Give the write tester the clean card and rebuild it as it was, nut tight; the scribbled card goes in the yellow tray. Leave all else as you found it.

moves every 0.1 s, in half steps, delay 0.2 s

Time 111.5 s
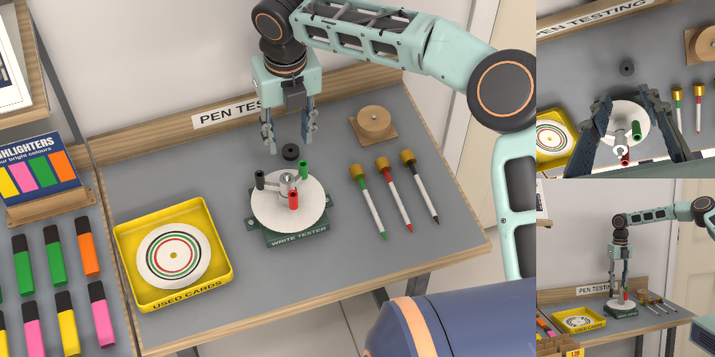C556 R491765453500600499593501536048e555676396

R501524520502486500500e495528509
hold
hold
R500498500
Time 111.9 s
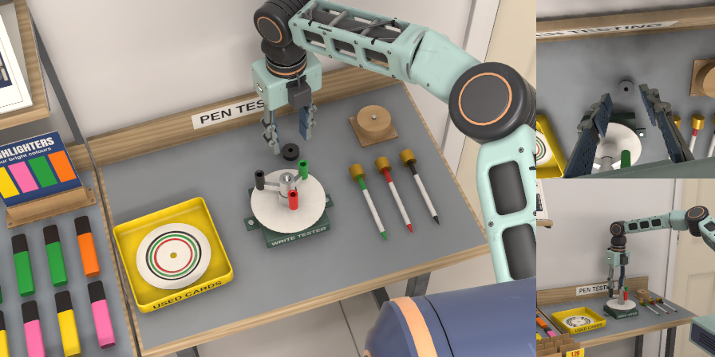C556 R491771458500600499588500547048e552683398

hold
R500512500
R500530500
R500542502
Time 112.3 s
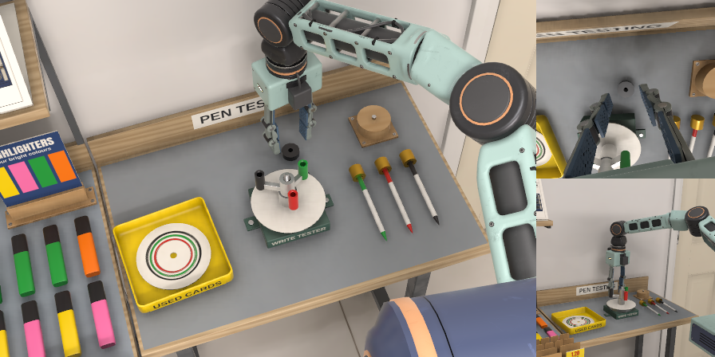C556 R491772458500600500589500546048e553683398

R500540502
R500528500
hold
hold
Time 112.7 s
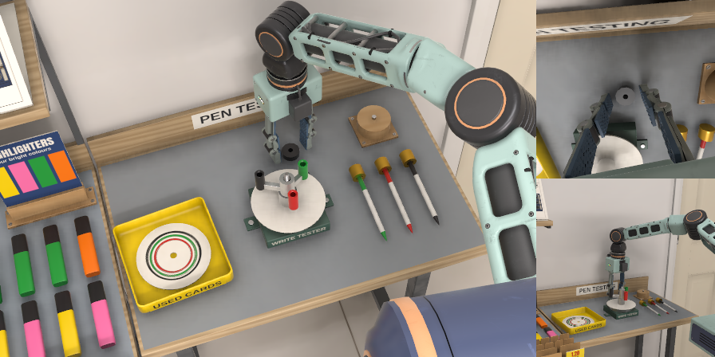C556 R491780458500600500589500546048e552687399

hold
R500500500500500500470
hold
hold
hold
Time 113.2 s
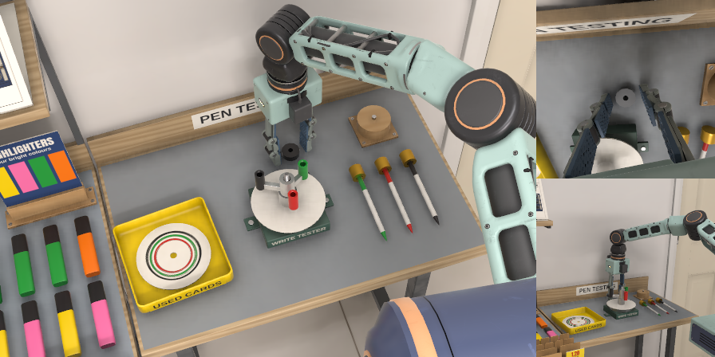C556 R491780458500600500589500546045e552687399

hold
hold
hold
hold
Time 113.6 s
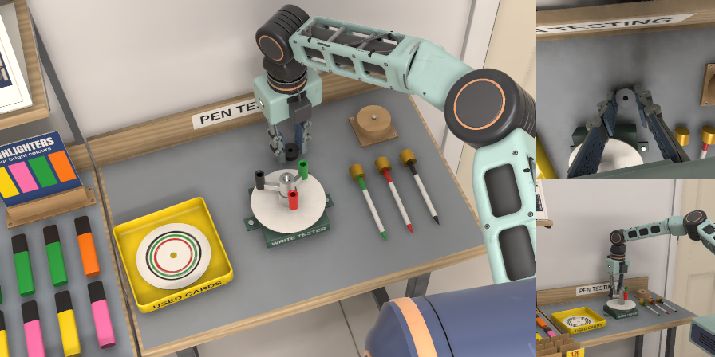C556 R491780458500600500589500546029e552687399

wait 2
R499474496500498500500
R500446488500492500500e511468491
R499426465500482500500e524454487
R497420447500474500500e531442480
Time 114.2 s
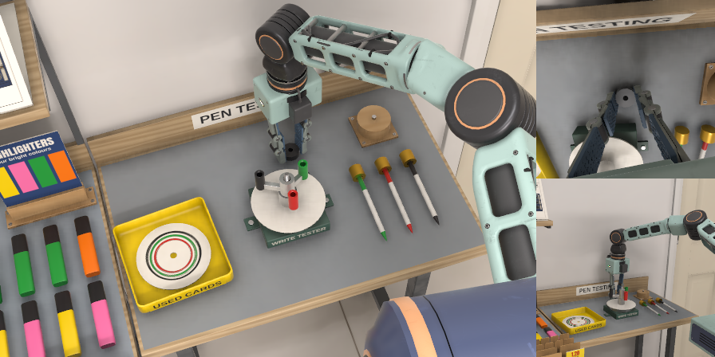C556 R491776457500600500588500548029e553683398

R497414437500468498500e530436474
R497416435498468500500
R496426429498468500500
R497442421498468500500
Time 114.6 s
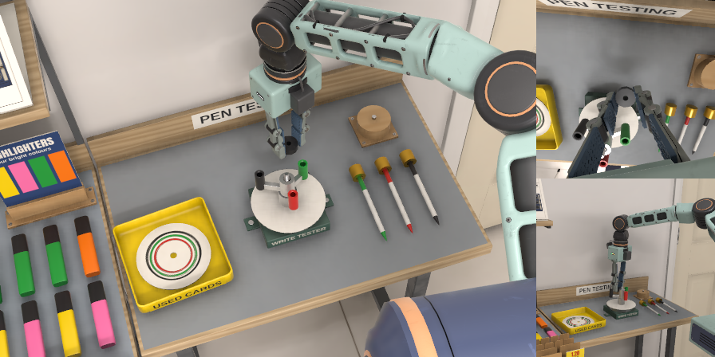C556 R490761448500600501578499562029e559673394

R496468429498474500500
R497488445496482499500e516486490
R498498471
R499502492498498500500
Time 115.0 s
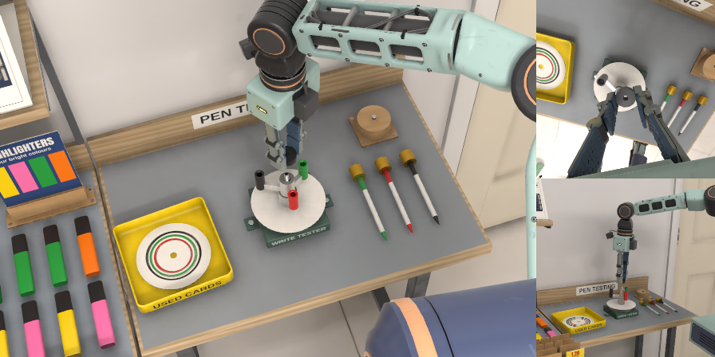C556 R490748432499600501563499578029e564661388

R500502498
hold
R500500500
R500508502
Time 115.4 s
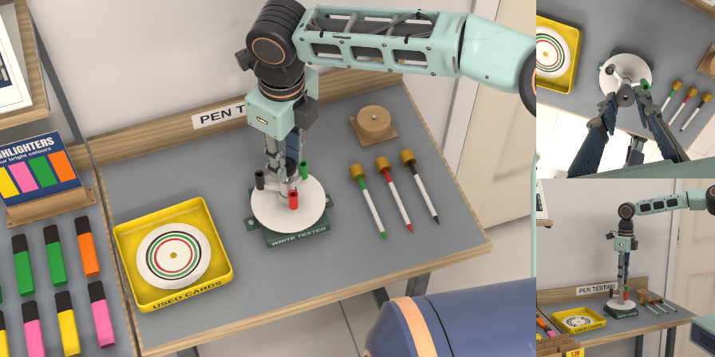C556 R489748428500600500559500580029e565661387

R500518502
R498522500
R498518500
R500510500
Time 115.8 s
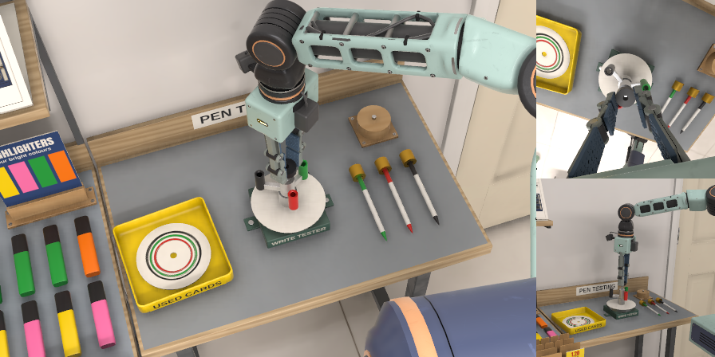C556 R489750428500600500560500580029e565662388

hold
hold
R500504500500542500500
R500504500500586500500e487480488
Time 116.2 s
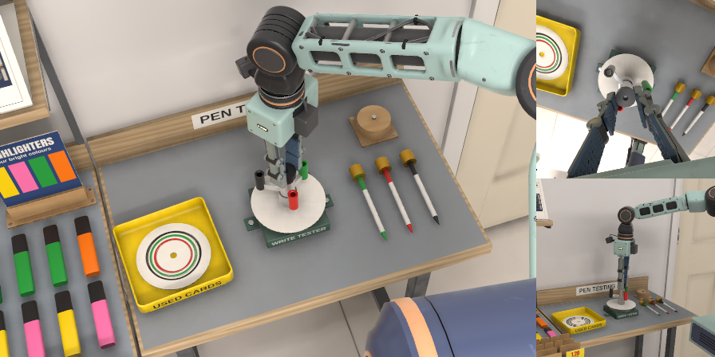C556 R489752428500600500559500580029e565662388

R500504500500602500500
R500504500500604500500e482476483
R500504500500606500500
R500504500500604500500
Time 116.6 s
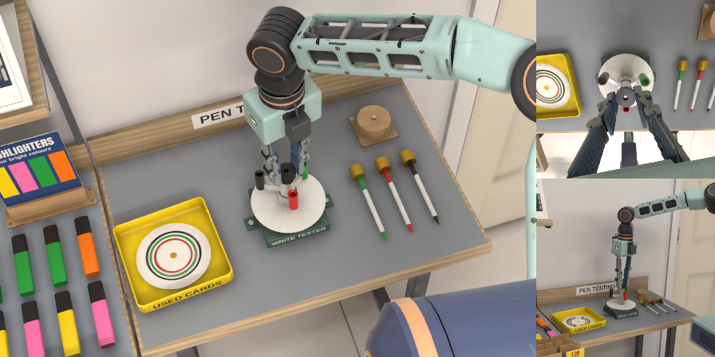C556 R489752428500600500595500533029e562657385

R500504500500604500500e480478483
R500504500500604500500
R500502500500602500500
R500502500500604500500e478480483
